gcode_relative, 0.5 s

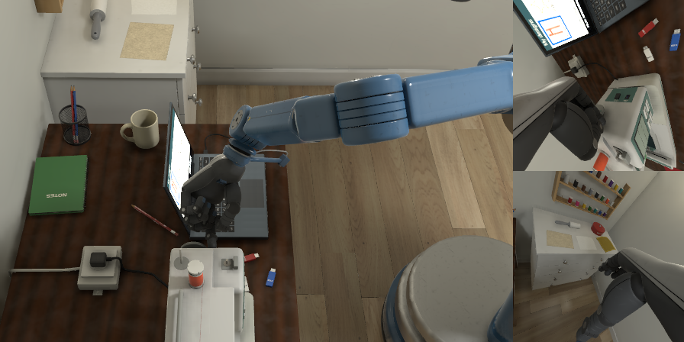R 855 75 1192, 0 0 -100, 100 0 0, 136, tips 21 -16 175, 30 148 177, 6 149 178, -18 150 173, -40 147 146. L 444 837 1003, -58 72 -38, -72 -23 66, 0, tips 30 -63 114, 25 -67 176, 9 -62 105, -14 -57 94, -32 -55 85. Camera -227 1458 2286, 44 -50 -75, -73 -69 3

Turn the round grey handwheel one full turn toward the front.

T1 G91 G1 X0.7 Y-1.8 Z-0.2
T2 G91 G1 X59.7 Y55.5 Z0.9
